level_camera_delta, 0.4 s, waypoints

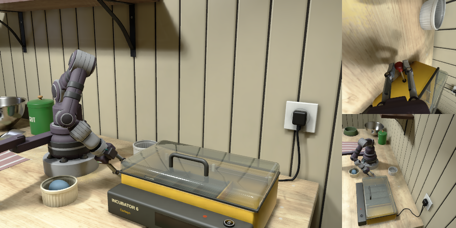R -134 364 794, 48 76 45, 40 -64 66, 21. Camera 405, 0 24 97, 100 0 0

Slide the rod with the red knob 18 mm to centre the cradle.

R488499508500500500479
